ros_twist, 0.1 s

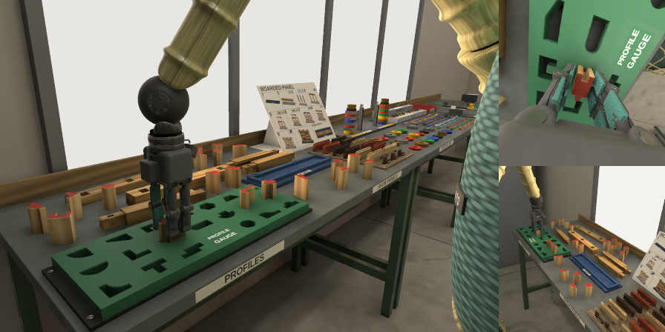R 670 23 56, 0 0 -100, -94 33 0, 33. Base. Camera 300 518 354, 37 -88 -29, -92 -39 1

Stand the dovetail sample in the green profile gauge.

twist: {linear: {x: 0.002, y: -0.021, z: 0.099}, angular: {x: 0.00, y: 0.00, z: -0.08}}
gripper: {position: 0.033}
cmd_vel: {linear: {x: 0.000, y: 0.000}, angular: {z: 0.00}}
